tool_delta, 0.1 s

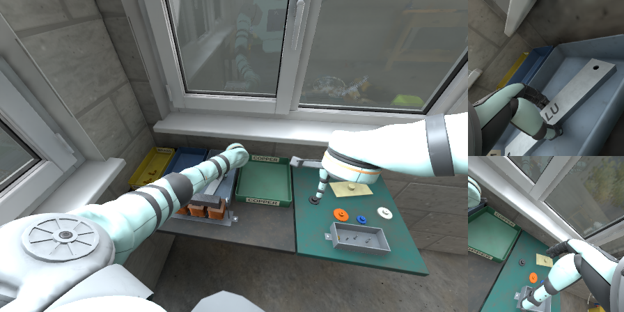R 211 379 297, 0 100 0, 49 0 87, 81, tips 13 -10 103, 18 89 104, 3 90 105. L -89 664 559, 0 100 0, 92 0 -39, 39, tips 13 -12 105, 18 -64 106, 4 -64 106. Base. Camera 682, -2 69 72, 100 3 0

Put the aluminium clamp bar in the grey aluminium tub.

R500500500 L501500501500500500506t500500499i500497500m500498500
